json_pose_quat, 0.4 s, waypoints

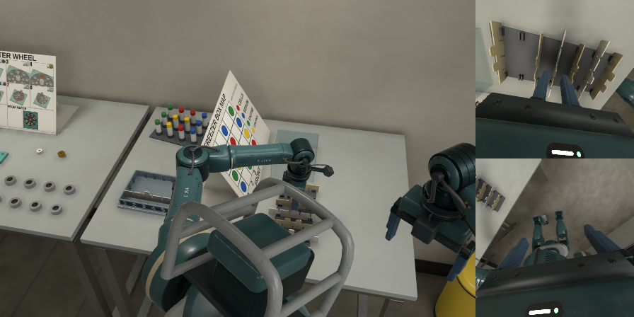R 328 -128 447, 0 0 -100, 0 -100 0, 110. L 526 305 77, 0 1 -100, -83 -56 0, 24. Base. Camera -228 -261 1122, 50 54 -68, 72 -69 -2
{"right": {"position": [0.328, -0.128, 0.447], "rotation": [0.000, -1.000, 0.000, 0.000], "gripper": 0.110}, "left": {"position": [0.526, 0.305, 0.077], "rotation": [0.003, -0.883, 0.469, 0.002], "gripper": 0.024}, "base": [0.000, 0.000, 0.000]}

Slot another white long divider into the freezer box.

{"left": {"position": [0.525, 0.305, 0.041], "rotation": [0.001, -0.885, 0.466, -0.003]}}
